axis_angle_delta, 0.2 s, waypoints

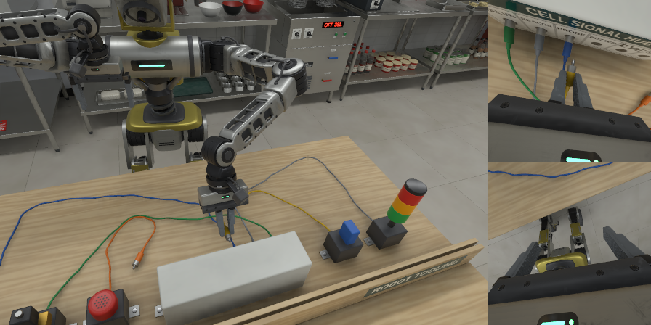R 241 -116 252, 0 0 -100, 0 -100 0, 110. L 565 167 72, 34 5 -94, 15 -99 0, 13. Base. Camera 989 98 687, -72 17 -67, 18 98 6

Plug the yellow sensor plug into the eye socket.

right position: 0.0 0.0 0.0
left position: 2.1 -5.2 -0.2; rotation: -0.56 -0.78 -0.30 0.2; gripper: 0.0
